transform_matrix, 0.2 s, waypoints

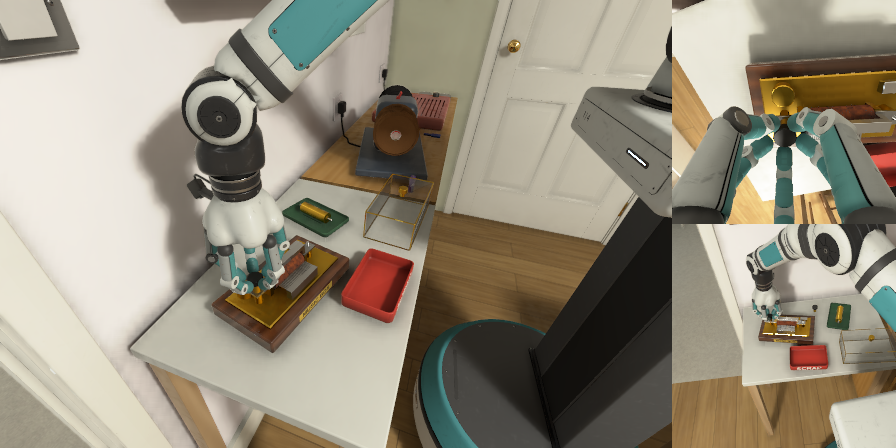R 653 306 95, 0 0 -100, -97 -26 0, 25, tips 0 -21 147, 19 -7 147, 13 16 147, -12 17 146, -19 -6 145. Camera 447 606 443, 20 -78 -59, -96 -27 2
matrix: 0.259 -0.966 0.002 0.653 -0.966 -0.259 -0.001 0.306 0.002 -0.002 -1.000 0.095; gripper: 0.025; thumb: 0.000 -0.021 0.147; index: 0.019 -0.007 0.147; middle: 0.013 0.016 0.147; ring: -0.012 0.017 0.146; little: -0.019 -0.006 0.145

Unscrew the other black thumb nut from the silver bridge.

matrix: 0.156 -0.988 0.001 0.653 -0.988 -0.156 -0.003 0.305 0.003 0.000 -1.000 0.095; gripper: 0.033; thumb: 0.000 -0.025 0.147; index: 0.024 -0.008 0.147; middle: 0.016 0.021 0.146; ring: -0.014 0.020 0.147; little: -0.023 -0.007 0.146
